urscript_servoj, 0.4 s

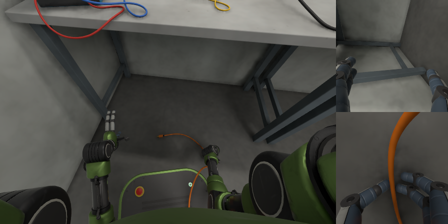R joints 17 -10 69 -47 -39 -97, 347 -349 13, 4 3 -100, -40 92 1, 12, tips 0 -11 140, 12 24 143, -12 13 143. L joints 1 -26 142 1 -85 -1, 459 223 447, 94 0 -33, -33 0 -94, 126, tips 0 75 145, 12 -74 147, -12 -74 147. Torso joints 83. Base. Head -7 57. Camera 99 -7 1075, 54 -6 -84, -12 -99 0
servoj([0.2957, -0.1832, 1.1986, -0.8246, -0.6728, -1.6884]) # right
rq_move(230) # right
set_thumb([0.000, -0.011, 0.140]) # right
set_index([0.012, 0.024, 0.143]) # right
set_middle([-0.012, 0.013, 0.143]) # right
servoj([0.0142, -0.4621, 2.4839, 0.0115, -1.4831, -0.0133]) # left
rq_move(0) # left
set_thumb([0.000, 0.075, 0.145]) # left
set_index([0.012, -0.074, 0.147]) # left
set_middle([-0.012, -0.074, 0.147]) # left
set_torso([0.083])
set_base([0.000, 0.000, 0.0000])
set_head([-0.1187, 1.0006])

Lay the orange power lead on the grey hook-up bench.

servoj([0.2901, -0.2331, 1.3227, -0.7811, -0.7178, -1.7478]) # right
rq_move(255) # right
set_thumb([0.000, -0.005, 0.139]) # right
set_index([0.012, 0.010, 0.143]) # right
set_middle([-0.012, 0.007, 0.142]) # right
servoj([0.0140, -0.4615, 2.4846, 0.0114, -1.4845, -0.0132]) # left
set_base([0.000, 0.000, -0.0004])
